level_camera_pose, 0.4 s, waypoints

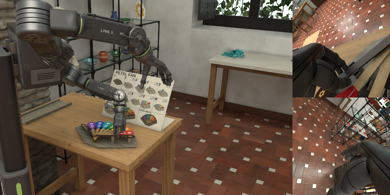R 34 340 1022, 0 100 0, 85 0 53, 81, tips 13 -10 103, 18 89 104, 3 90 105, -11 90 102, -24 88 86. L -135 746 1394, 1 100 -1, 0 1 100, 12, tips 13 -26 105, 20 -50 106, 5 -52 105, -9 -36 47, -18 -35 43. Base. Camera 1639, 1 36 93, 100 -2 0
R508585505500600500585500553081t500500500i500500500m500500500r500500500l500500500 L466686599501600499500501600012t500500500i500500500m500500500r500500500l500500500 B500500500

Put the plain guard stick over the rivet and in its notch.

L466687599501600499500501600019t500503500i500497500m500497500r500501500
